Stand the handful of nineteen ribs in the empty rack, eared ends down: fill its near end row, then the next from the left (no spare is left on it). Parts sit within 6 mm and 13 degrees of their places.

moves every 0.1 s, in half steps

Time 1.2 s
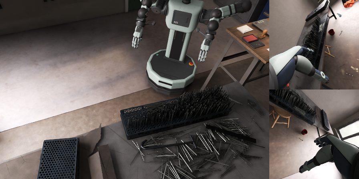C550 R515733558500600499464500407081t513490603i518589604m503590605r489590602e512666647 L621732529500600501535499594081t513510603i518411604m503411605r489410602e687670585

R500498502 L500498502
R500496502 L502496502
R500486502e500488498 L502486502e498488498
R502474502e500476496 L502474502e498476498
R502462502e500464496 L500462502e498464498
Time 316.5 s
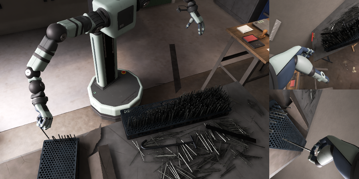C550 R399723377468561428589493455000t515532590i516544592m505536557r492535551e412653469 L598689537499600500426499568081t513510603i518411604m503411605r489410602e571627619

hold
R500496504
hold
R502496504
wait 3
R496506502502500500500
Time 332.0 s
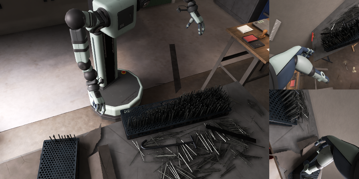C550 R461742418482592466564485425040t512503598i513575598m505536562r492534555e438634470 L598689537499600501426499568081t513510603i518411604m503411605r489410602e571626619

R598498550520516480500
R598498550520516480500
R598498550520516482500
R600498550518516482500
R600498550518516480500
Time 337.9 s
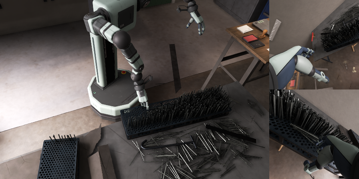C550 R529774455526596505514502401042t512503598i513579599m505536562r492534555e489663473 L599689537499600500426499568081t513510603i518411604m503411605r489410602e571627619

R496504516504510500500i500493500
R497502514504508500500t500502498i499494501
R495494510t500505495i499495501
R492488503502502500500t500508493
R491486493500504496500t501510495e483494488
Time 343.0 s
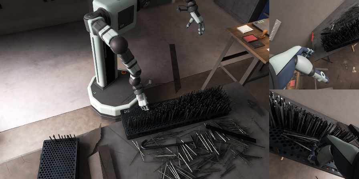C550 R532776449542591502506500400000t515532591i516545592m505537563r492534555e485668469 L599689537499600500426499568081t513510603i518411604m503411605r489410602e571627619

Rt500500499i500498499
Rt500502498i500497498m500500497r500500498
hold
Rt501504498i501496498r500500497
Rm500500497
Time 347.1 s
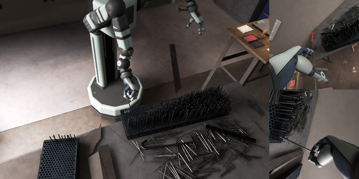C550 R498725422468566432586490449000t514531591i516544592m506537557r492535551e479628487 L599689537499600500426499568081t513510603i518411604m503411605r489410602e571627619

R396498456
R396496456498498500500
R398496456498498502500
R398496454
R398496454
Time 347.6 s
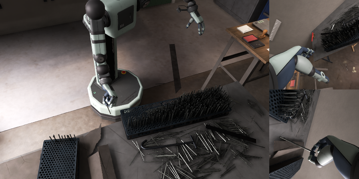C550 R470724410467565431586491450000t514531591i516544592m506537557r492535551e457626477 L598689537499600500426499568081t513510603i518411604m503411605r489410602e571627619

R398496454498496500500
R398498456
R398498454498496502500e432526479
R398496454498498502500
R398496456498498502500
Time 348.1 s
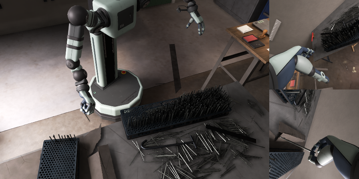C550 R443724398468564430587492452000t514531591i516544592m506537557r492535551e439632472 L598689537499600500426499568081t513510603i518411604m503411605r489410602e571627619

R398496456
R398496456498498502500
R396496456
R396496456498500502500i501497498
R398496454496500502500
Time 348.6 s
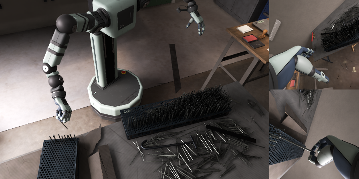C550 R416723386468562429588493454000t514531591i516544592m506537557r492535551e425642469 L598689537499600500426499568081t513510603i518411604m503411605r489410602e571627619

R406496459
R415496464498498502500m500500499
R436496474r500500499
R461496486
R480496494m500500499
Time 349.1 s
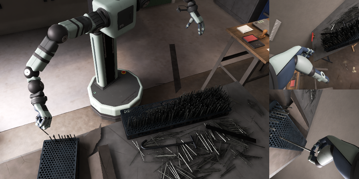C550 R397723377468561428589493455000t514532591i516544592m506537557r492535550e413654468 L598688537499600500426499568081t513510603i518411604m503411605r489410602e571627619

R490496497
R494496499m500500501
Rm500500501r500500501
hold
R500498502
hold
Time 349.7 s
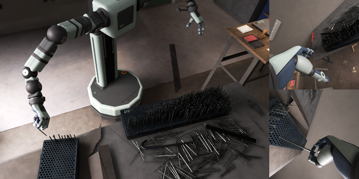C550 R395723376468561428589493455000t514532591i516544592m506537557r492535551e412655468 L598689537499600500426499568081t513510603i518411604m503411605r489410602e571627619

hold
R498502504
R496510504498500500500
R492522501
R488530501496500498500
R486536503e469540505
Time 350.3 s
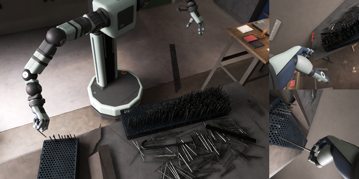C550 R394727376468560427589492455000t514532591i516544592m506537557r492535551e410660468 L598689537499600500426499568081t513510603i518411604m503411605r489410602e571627619

R489538505496500498500
R493538505
R495534508498500500500
R497530510
R499526510498498498500
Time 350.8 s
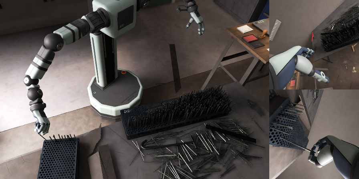C550 R392737377469559426589490455000t514532591i516544592m506537557r492535551e404668469 L598689537499600500426499568081t513510603i518411604m503411605r489410602e571627619

R503524510
R505524513
R505520511
R503514508
R501506506
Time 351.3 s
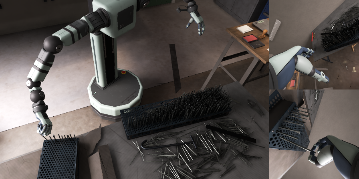C550 R392743379470559425589489456000t514532591i516544592m506537557r492535551e402672470 L598689537499600500426499568081t513510603i518411604m503411605r489410602e571627619

R499502506
hold
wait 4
R502496504
hold
hold
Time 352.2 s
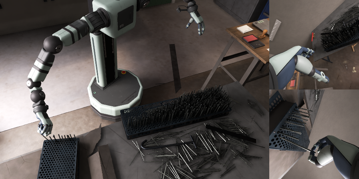C550 R392744379470559425589489456000t514532591i516544592m506537557r492535551e402672470 L598689537499600500426499568081t513510603i518411604m503411605r489410602e571627619

hold
R497496506502500500500
R497496508
R499498506502500500500
R500502504
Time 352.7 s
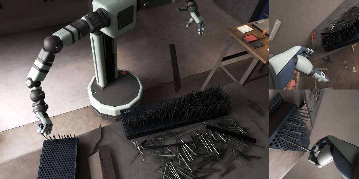C550 R392744380470560426589490455000t514532591i516544592m506537557r492535551e403672470 L598689537499600500426499568081t513510603i518411604m503411605r489410602e571627619

R500506502
R500510502
R500510502
R500506504
hold
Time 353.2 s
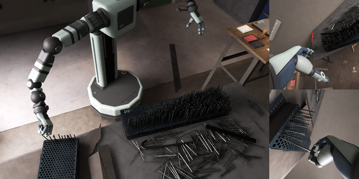C550 R392746380470560426589490455000t514532591i516544592m506537557r492535551e402674471 L598689537499600500426499568081t513510603i518411604m503411605r489410602e571627619

hold
R500498502
hold
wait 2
R502498504
R502498504500500502500
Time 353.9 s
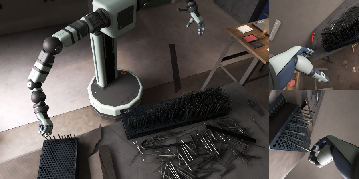C550 R392747380470560426589490455000t514532591i516544592m506537557r492535551e402674471 L598689537499600500426499568081t513510603i518411604m503411605r489410602e571627619

R502498504
R502498504498500502500
R502498504498500502500
hold
R502498504500500502500
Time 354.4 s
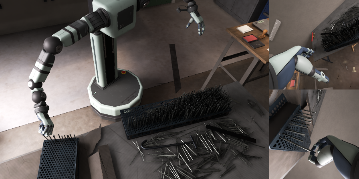C550 R392747380469559426589491455000t514532591i516544592m506537557r492535551e402674471 L598689537499600500426499568081t513510603i518411604m503411605r489410602e571627619

R504498504498500502500
R502500504498500502500
R502502504
R500508504
R500510504
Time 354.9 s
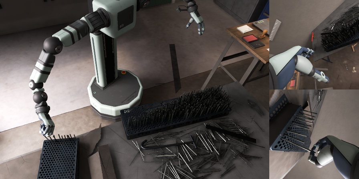C550 R393748381468558425589492455000t514532591i516544592m506537557r492535551e402674471 L598689537499600500426499568081t513510603i518411604m503411605r489410602e571627619

R500510504
R502508504
R502506504
hold
hold
hold
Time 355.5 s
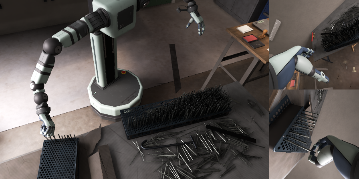C550 R393750381468558425589492455000t514532591i516544592m506537557r492535551e401676471 L598689537499600500426499568081t513510603i518411604m503411605r489410602e571627619

R499502506496500502500
R501506510492500501500
R501508512492502501500
R501506512490502501500
R501508512490500501500
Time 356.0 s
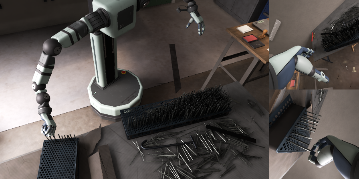C550 R393752383466553422589490455000t514532591i516544592m506537557r492535551e399678472 L598689537499600500426499568081t513510603i518411604m503411605r489410602e571627619

R501510512490500501500
R501506510490500501500
R501506508492500501500t501502499i500498499
R501502506t500501500i500499500
Rt500499500i500501500
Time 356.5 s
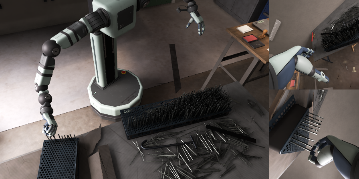C550 R393755384466548419589488456000t515531591i516544592m506537557r492535551e397683475 L598689537499600500426499568081t513510603i518411604m503411605r489410602e571627619

hold
R500498502t500498500i500502500
Rt500496500i499506500m500500502r500499502
Rt500493500i499508500m500500504r500499503
Ri499508499r500499504
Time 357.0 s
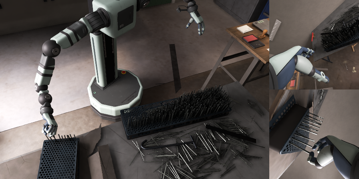C550 R393755384466548419589488456005t514527591i515551592m506537559r492534553e397683475 L598689537499600500426499568081t513510603i518411604m503411605r489410602e571627619

Rt500497500m500500503
Rm500500502
hold
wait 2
R500494502
R500490502
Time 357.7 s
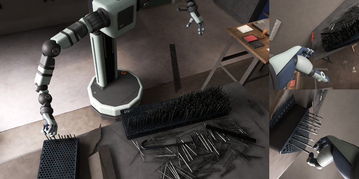C550 R393754384466548419589488456008t514525591i515554591m506537562r492534555e397682475 L598689537499600500426499568081t513510603i518411604m503411605r489410602e571627619

R500484504
R500480504
R500484502
R500492502
hold
hold
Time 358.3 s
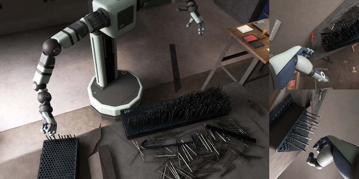C550 R393751384466548419589488456008t514525591i515554591m506537562r492534555e399679473 L598689537499600500426499568081t513510603i518411604m503411605r489410602e571627619

R503482508t500498500i499502500
R509464515t500494501i499505500
R526450527504502496500t499492500i498508500
R544448539509506493500t499490500i499510500
R568460545513510487500t498489501i499511500e558416482
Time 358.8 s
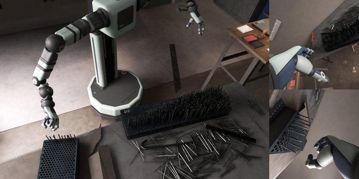C550 R399743389466551421588487454019t514517591i514562592m506537562r492534555e409666467 L598689537499600501426499568081t513510603i518411604m503411605r489410602e571627619

R586482547518512484500t499488504i499511504
R596494548520512482500t499489506i499508506
R598496548520514480500t500493505i500506506
R600496548520514480500i500504504
R598496550522512480500t500498501i500502501
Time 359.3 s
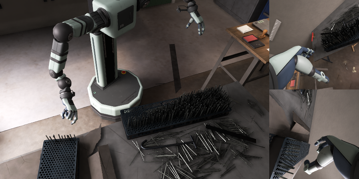C550 R423742401468569435579482442039t513504597i513575598m506537562r492534555e422649466 L598689537499600501426499568081t513510603i518411604m503411605r489410602e571627619

R598496550522512480500e537452512
R598496548522512480500e533458513
R598496548520514480500e533462511
R596496548520514482500e537468510
R596498548520512482500e539472510
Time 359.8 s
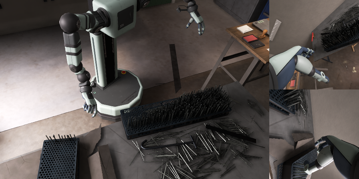C550 R449742414475584452568480429041t513503597i512575598m506537562r492534555e431638469 L598688537500600500426499568081t513510603i518411604m503411605r489410602e571626619

R596498548522512480500e541478508
R594496545522514480500e546482506
R594496545520514482500e552486503
R594498547520514482500
R594498547520514480500
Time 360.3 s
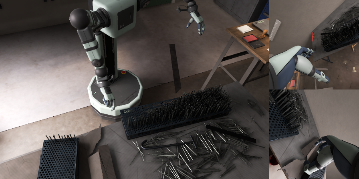C550 R475742426487595471556483419041t513503597i512575598m506537562r492534555e444634470 L598689537499600500426499568081t513510603i518411604m503411605r489410602e571627619

R592498545522514480500
R592500545522514480500
R594500545520514480500
R594502545520514480500
R592514545520514480500
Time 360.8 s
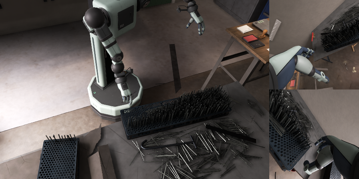C550 R501743438502599490543490410041t513503597i512575598m506537562r492534555e460633472 L599689537499600500426499568081t513510603i518411604m503411605r489410602e571627619

R586528541522514480500
R577552536522514480500
R566568529520514480500
R546576521516512483500
R529568511511508487500
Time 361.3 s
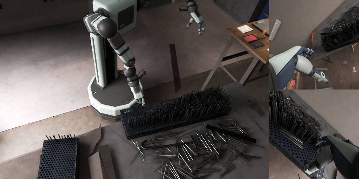C550 R520757447519598507531501405041t513503597i512575598m506537562r492534555e473646469 L599689537499600500426499568081t513510603i518411604m503411605r489410602e571627619

R515548508507504491500
R506526505505502494500
R502514502502502496500
R502508500
hold
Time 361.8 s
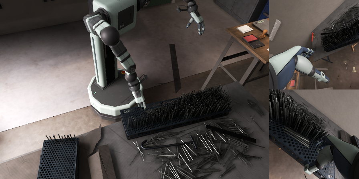C550 R523765448524597510528503404041t513503597i512575598m506537562r492534555e475654467 L599689537499600500426499568081t513510603i518411604m503411605r489410602e571627619

R500500502
hold
hold
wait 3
R498500498
hold
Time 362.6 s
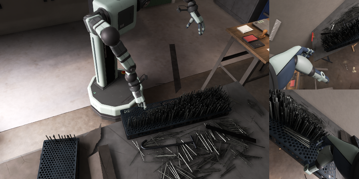C550 R523765448524597510528503404041t513503597i512575598m506537562r492534555e475654467 L599689537499600500426499568081t513510603i518411604m503411605r489410602e571627619

hold
hold
R506510505500494500500
R514522505500488498500
R516526506500488500500
R512524505500490500500
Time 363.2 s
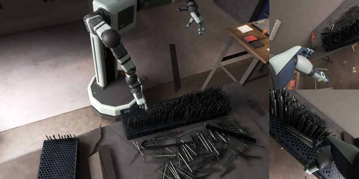C550 R525769448523597512534503406041t513503597i512575598m506537562r492534555e477657467 L599689537499600500426499568081t513510603i518411604m503411605r489410602e571627619

R508520505500492500500
R502514502
hold
hold
hold
R500500500
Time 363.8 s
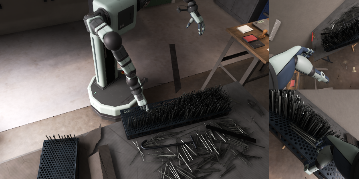C550 R526772449523597512537503407041t513503597i512575598m506537562r492534555e478660466 L599689537499600500426499568081t513510603i518411604m503411605r489410602e571627619

hold
hold
R498498502
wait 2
R498504502
R500508504
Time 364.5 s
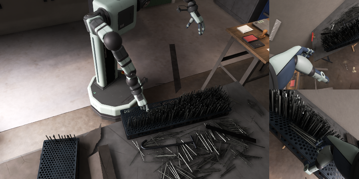C550 R526773449523597512537503407041t513503597i512575598m506537562r492534555e478661466 L599689537499600500426499568081t513510603i518411604m503411605r489410602e571627619

R499508506500502500500
R499504506
R497502506500504500500
R497502506
R497502506502504500500
